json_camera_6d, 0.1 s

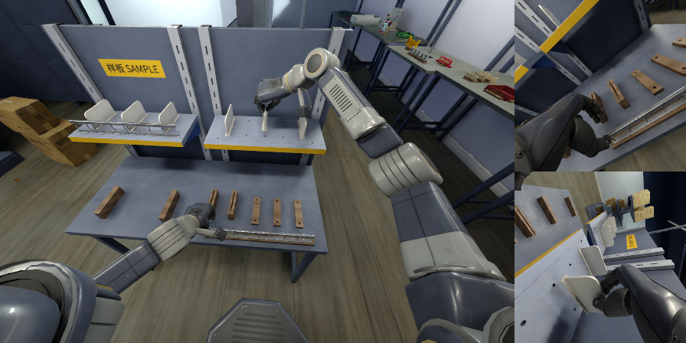R 32 -227 632, -6 12 99, -100 -9 -5, 0, tips 15 41 125, 23 55 126, 7 56 125, -10 42 56, -22 42 51. L -167 182 620, 1 60 80, -6 80 -60, 30, tips 15 -24 124, 24 -69 125, 6 -69 125, -10 -40 66, -21 -39 60. Base. Camera 685, 0 -67 -74
{"right": {"position": [0.032, -0.227, 0.632], "rotation": [-0.078, 0.989, -0.123, -0.995, -0.085, -0.049], "gripper": 0.000, "thumb": [0.015, 0.041, 0.125], "index": [0.023, 0.055, 0.126], "middle": [0.007, 0.056, 0.125], "ring": [-0.010, 0.042, 0.056], "little": [-0.022, 0.042, 0.051]}, "left": {"position": [-0.167, 0.182, 0.620], "rotation": [0.998, 0.045, -0.045, -0.063, 0.797, -0.600], "gripper": 0.030, "thumb": [0.015, -0.024, 0.124], "index": [0.024, -0.069, 0.125], "middle": [0.006, -0.069, 0.125], "ring": [-0.010, -0.040, 0.066], "little": [-0.021, -0.039, 0.060]}, "base": [0.000, 0.000, 0.000]}

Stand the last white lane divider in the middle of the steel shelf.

{"right": {"position": [0.033, -0.221, 0.645], "rotation": [-0.081, 0.990, -0.116, -0.995, -0.086, -0.046], "gripper": 0.000, "thumb": [0.016, 0.052, 0.121], "index": [0.022, 0.050, 0.124], "middle": [0.006, 0.051, 0.123], "ring": [-0.011, 0.042, 0.056], "little": [-0.021, 0.041, 0.051]}, "left": {"position": [-0.167, 0.182, 0.620], "rotation": [0.998, 0.045, -0.044, -0.063, 0.798, -0.600], "gripper": 0.030, "thumb": [0.014, -0.025, 0.124], "index": [0.024, -0.069, 0.125], "middle": [0.006, -0.069, 0.125], "ring": [-0.010, -0.040, 0.065], "little": [-0.021, -0.039, 0.060]}, "base": [0.000, 0.000, 0.000]}
